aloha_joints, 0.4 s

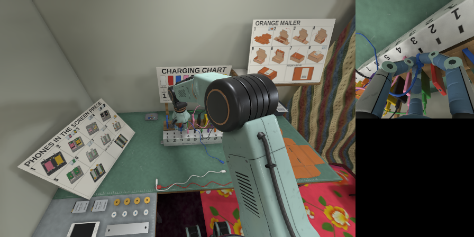R joints -15 33 82 -10 58 -3, 532 116 126, -2 -11 -99, 92 38 -6, 2, tips 0 -2 146, 16 8 143, -3 6 147. Torso joints 244. Base. Camera 55 201 695, 70 -8 -71, -12 -99 0
[-0.258, 0.579, 1.436, -0.171, 1.021, -0.045, 0.02, 0.000, -0.002, 0.146, 0.016, 0.008, 0.143, -0.003, 0.006, 0.147, 0.244, 0.000, 0.000, 0.000]

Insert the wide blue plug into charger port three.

[-0.259, 0.579, 1.442, -0.174, 1.010, -0.042, 0.08, 0.000, 0.016, 0.133, -0.002, -0.001, 0.133, 0.020, -0.012, 0.127, 0.244, 0.000, 0.000, 0.000]
